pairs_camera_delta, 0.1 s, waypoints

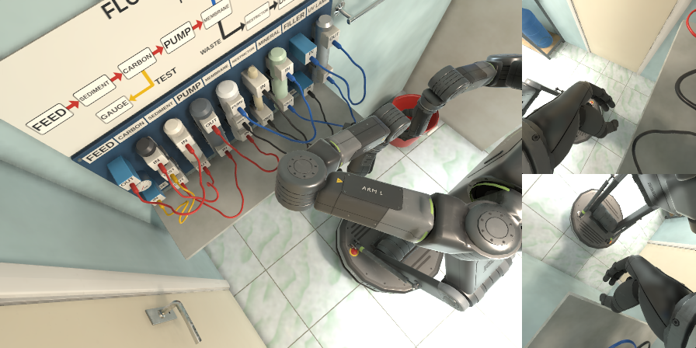R 449 -165 943, -49 -6 87, 42 86 29, 24, tips 15 27 124, 24 66 125, 6 67 125, -10 40 66, -21 39 59. L 241 -30 876, -30 -4 95, 1 -100 -4, 24, tips 15 -27 124, 24 -66 125, 6 -67 125, -10 -40 66, -21 -39 60. Base. Camera 972, -11 -36 -92

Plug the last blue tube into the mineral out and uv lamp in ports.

R: position x=+17 y=+13 z=-6 rotation rx=-0.1 ry=+0.1 rz=+0.0 grip=+1 thumb thumb_x=+1 thumb_y=-1 thumb_z=+1 index index_x=-1 index_y=+0 index_z=+0 middle middle_x=+0 middle_y=+0 middle_z=+1 ring ring_x=+0 ring_y=+0 ring_z=+0 little little_x=+0 little_y=+0 little_z=+0 | L: position x=+3 y=+33 z=-7 rotation rx=-0.6 ry=+2.0 rz=+4.7 grip=+1 thumb thumb_x=+0 thumb_y=+0 thumb_z=+0 index index_x=+0 index_y=+0 index_z=-1 middle middle_x=+0 middle_y=+0 middle_z=+0 ring ring_x=+0 ring_y=+0 ring_z=-1 little little_x=-1 little_y=+0 little_z=+0 | base forward=+0 left=+0 turn_left=+0.0
